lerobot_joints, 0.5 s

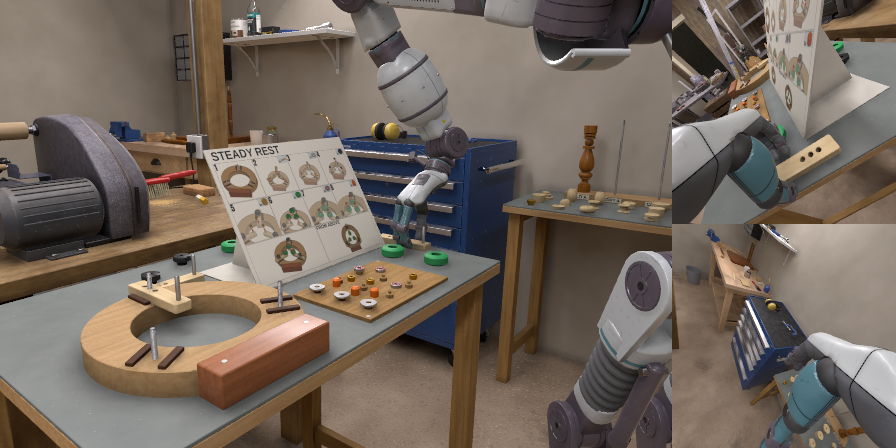R joints 112 22 -60 113 67 -115 78, 599 53 573, 0 0 -100, 100 0 0, 119, tips 21 -14 152, 30 130 154, 6 130 155. L joints -51 134 15 125 -93 66 24, 360 411 25, 0 0 -100, 73 -68 0, 46, tips 21 -25 153, 33 -91 154, 9 -91 154. Torso joints 518. Base. Camera -887 663 373, 97 -5 -24, -5 -100 0
{"right_j1.pos": 112.4, "right_j2.pos": 21.6, "right_j3.pos": -60.2, "right_j4.pos": 112.9, "right_j5.pos": 66.6, "right_j6.pos": -115.1, "right_j7.pos": 78.1, "right_grip.pos": 100, "right_thumb_x.pos": 21.3, "right_thumb_y.pos": -13.6, "right_thumb_z.pos": 151.9, "right_index_x.pos": 30.0, "right_index_y.pos": 129.6, "right_index_z.pos": 153.6, "right_middle_x.pos": 5.7, "right_middle_y.pos": 130.3, "right_middle_z.pos": 154.5, "left_j1.pos": -51.2, "left_j2.pos": 134.5, "left_j3.pos": 15.4, "left_j4.pos": 124.9, "left_j5.pos": -92.5, "left_j6.pos": 66.3, "left_j7.pos": 23.8, "left_grip.pos": 39, "left_thumb_x.pos": 21.5, "left_thumb_y.pos": -24.8, "left_thumb_z.pos": 153.3, "left_index_x.pos": 33.4, "left_index_y.pos": -90.9, "left_index_z.pos": 154.5, "left_middle_x.pos": 9.2, "left_middle_y.pos": -91.2, "left_middle_z.pos": 154.4, "t1.pos": 518.0, "forward.pos": 0.0, "left.pos": 0.0, "turn_left.pos": 0.0}

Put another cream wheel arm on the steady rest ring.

{"right_j1.pos": 112.4, "right_j2.pos": 21.6, "right_j3.pos": -60.2, "right_j4.pos": 112.9, "right_j5.pos": 66.7, "right_j6.pos": -115.1, "right_j7.pos": 78.1, "right_grip.pos": 100, "right_thumb_x.pos": 21.2, "right_thumb_y.pos": -13.5, "right_thumb_z.pos": 151.9, "right_index_x.pos": 30.0, "right_index_y.pos": 129.5, "right_index_z.pos": 153.6, "right_middle_x.pos": 5.7, "right_middle_y.pos": 130.2, "right_middle_z.pos": 154.5, "left_j1.pos": -51.6, "left_j2.pos": 134.6, "left_j3.pos": 15.5, "left_j4.pos": 124.7, "left_j5.pos": -92.8, "left_j6.pos": 66.1, "left_j7.pos": 23.9, "left_grip.pos": 31, "left_thumb_x.pos": 21.4, "left_thumb_y.pos": -29.9, "left_thumb_z.pos": 153.3, "left_index_x.pos": 33.4, "left_index_y.pos": -86.9, "left_index_z.pos": 154.5, "left_middle_x.pos": 9.2, "left_middle_y.pos": -86.2, "left_middle_z.pos": 154.4, "t1.pos": 518.1, "forward.pos": 0.0, "left.pos": 0.0, "turn_left.pos": 0.0}
